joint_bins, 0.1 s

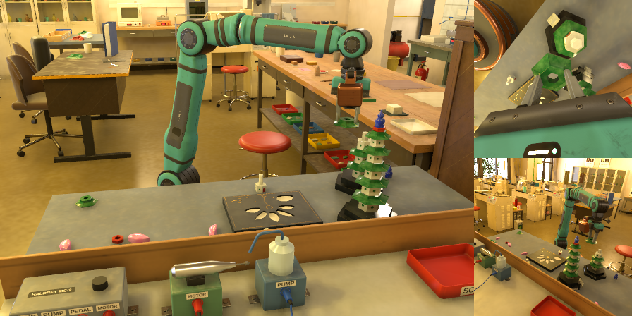R joints -60 7 87 -1 87 79, 402 572 249, 1 -1 -100, 33 94 -1, 43. Camera 1660 185 619, -93 3 -37, 4 100 0

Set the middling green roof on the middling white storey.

126 131 126 128 127 131 75
